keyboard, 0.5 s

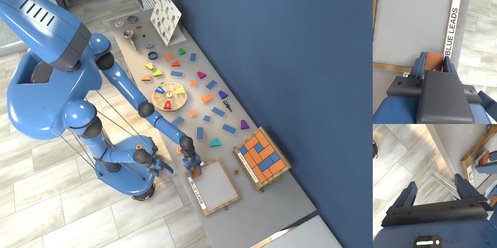R -160 1315 446, 48 87 -13, 88 -48 1, 94. L 28 1307 436, 23 83 -51, -91 -1 -42, 46. Base. Camera 2178, -2 86 51, 100 2 0

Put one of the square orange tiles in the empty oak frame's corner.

L> f14 w2 x10
